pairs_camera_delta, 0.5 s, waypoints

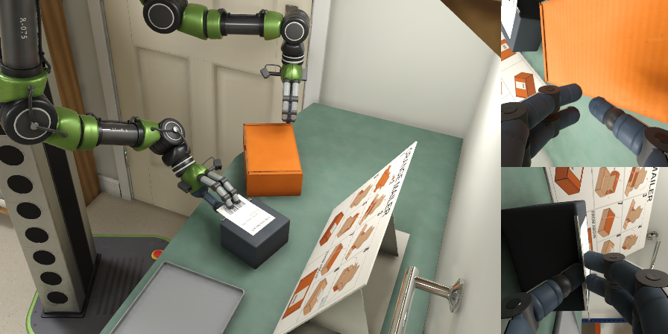R -46 86 1222, 75 48 -46, 7 -75 -66, 0, tips 0 -6 145, 12 7 146, -12 7 147. L 103 -136 1408, -7 99 -9, 3 9 100, 6, tips 0 13 146, 12 -11 147, -12 -11 147. Base. Camera 908, 2 -78 -62

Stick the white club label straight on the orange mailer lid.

R: position x=-4 y=-24 z=-15 thumb thumb_x=+0 thumb_y=+10 thumb_z=-5 index index_x=+0 index_y=-8 index_z=-3 middle middle_x=+0 middle_y=-7 middle_z=-3 | L: position x=+0 y=+0 z=+0 grip=+1 thumb thumb_x=+0 thumb_y=+0 thumb_z=+0 index index_x=+0 index_y=+0 index_z=+0 middle middle_x=+0 middle_y=+0 middle_z=+0 | base forward=+0 left=+0 turn_left=+0.0
